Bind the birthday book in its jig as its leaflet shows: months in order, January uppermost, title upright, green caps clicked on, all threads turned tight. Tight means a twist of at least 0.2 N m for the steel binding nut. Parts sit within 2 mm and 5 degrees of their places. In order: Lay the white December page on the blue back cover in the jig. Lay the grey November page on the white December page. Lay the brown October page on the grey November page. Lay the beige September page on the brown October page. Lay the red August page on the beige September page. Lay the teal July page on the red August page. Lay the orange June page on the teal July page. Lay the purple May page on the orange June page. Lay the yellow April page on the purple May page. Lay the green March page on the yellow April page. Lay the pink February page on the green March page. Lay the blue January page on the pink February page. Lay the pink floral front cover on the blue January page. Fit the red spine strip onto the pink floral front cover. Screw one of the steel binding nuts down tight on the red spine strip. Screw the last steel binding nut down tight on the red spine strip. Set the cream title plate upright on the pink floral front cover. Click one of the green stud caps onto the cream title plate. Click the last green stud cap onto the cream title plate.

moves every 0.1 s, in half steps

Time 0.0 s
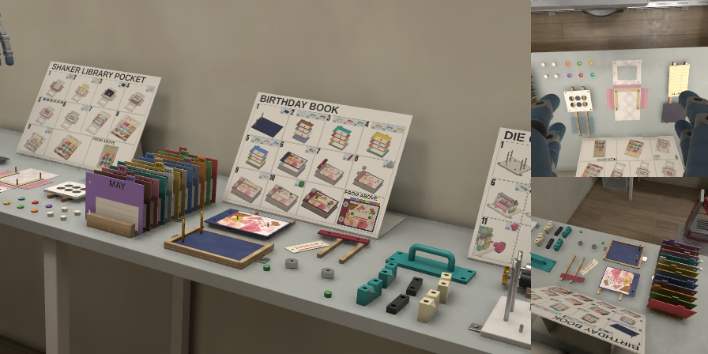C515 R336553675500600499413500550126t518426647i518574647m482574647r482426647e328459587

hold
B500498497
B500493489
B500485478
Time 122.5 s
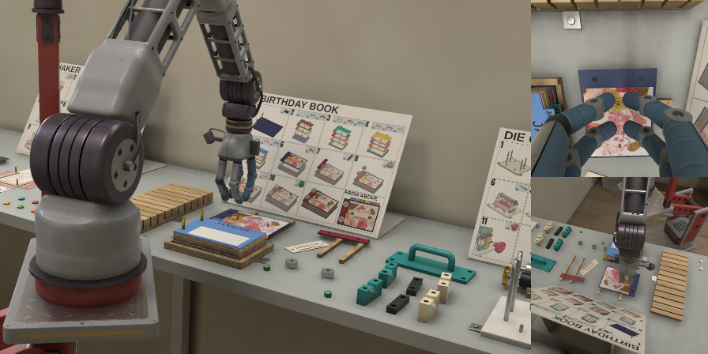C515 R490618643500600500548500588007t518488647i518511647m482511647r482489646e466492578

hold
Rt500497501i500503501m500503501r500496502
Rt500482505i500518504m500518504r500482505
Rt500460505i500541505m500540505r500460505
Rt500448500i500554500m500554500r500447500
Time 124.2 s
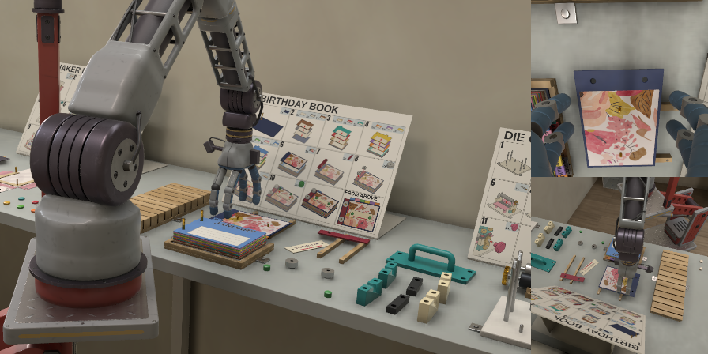C515 R490624643500600500548500588107t518439647i518562647m482562647r482438647e467495580

R502526499t500514502i500476503m500476503r500524503
R502522499t500496499i500500499m500500499r500501499
R502518499t500498499i500503498m500502498r500498498
R502514499t500500499i500500498m500500498r500501498
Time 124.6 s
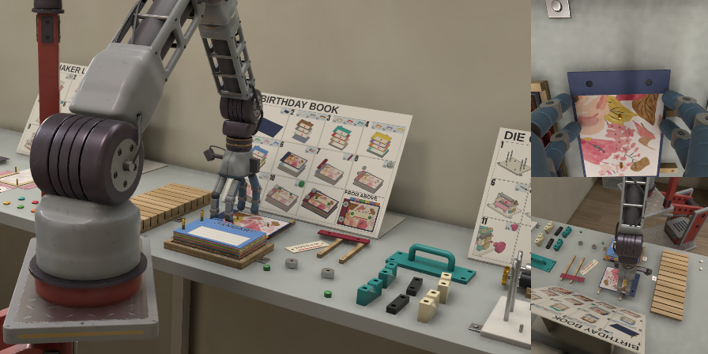C515 R491629642500600500548500588103t518439647i518557648m482557648r482444647e468498582

R500512500t500520501i500475499m500474499r500526499
R500508500t500505500i500496500m500496500r500504500
Rt500495499i500506499m500506499r500495499
R499508498t500492498i500507498m500507498r500494499
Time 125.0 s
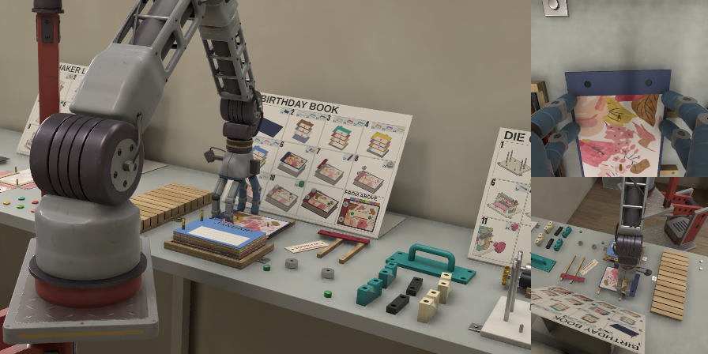C515 R491629643500600500548500588096t518444647i518555647m482555647r482444647e468498582

Rt500492498i500508498m500508498r500494499
R499506498t500497499i500504499m500503499r500497500
Rt500507500i500495500m500495500r500503500
Rt500512501i500490501m500489501r500508500
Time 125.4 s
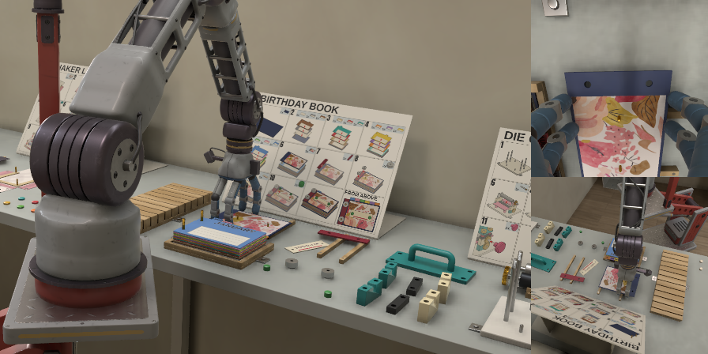C515 R491629643500600500548500588104t518440646i518561646m482560646r482443646e468498583

Rt500514501i500487501m500487501r500511500
Rt500506501i500488501m500488501r500512501
Rt500519500i500469499m500468499r500532499
Rt500533496i500449491m500449491r500551490
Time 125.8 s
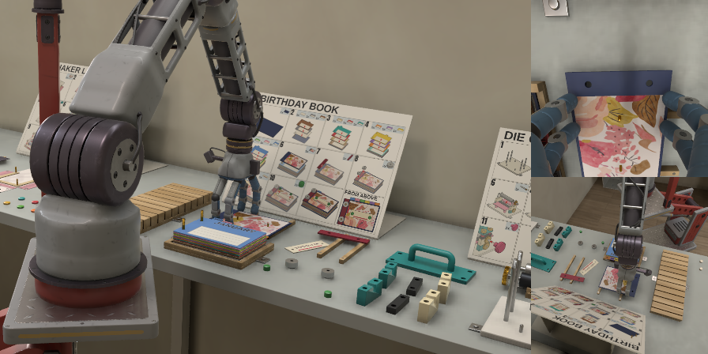C515 R491629642500600500548500588092t518447647i518555646m482555646r482445646e468498582

Rt500538494i500445488m500444488r500557487
hold
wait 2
R499500498
R499492498
